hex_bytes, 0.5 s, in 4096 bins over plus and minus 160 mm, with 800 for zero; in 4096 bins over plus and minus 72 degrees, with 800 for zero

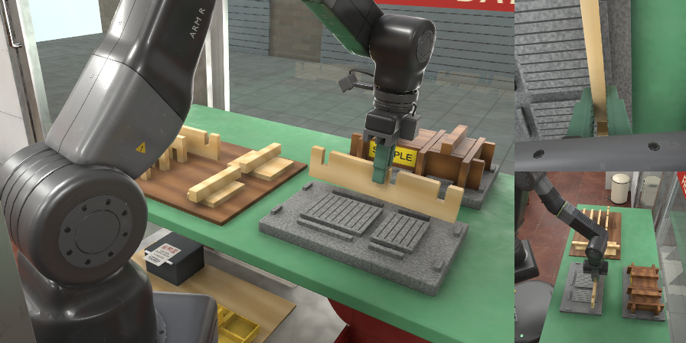R 217 340 726, -3 100 2, 57 0 82, 11. Base. Camera 431, 0 42 91, 100 -1 0

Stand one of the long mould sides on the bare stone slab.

8137F780F800800800FFF800800800
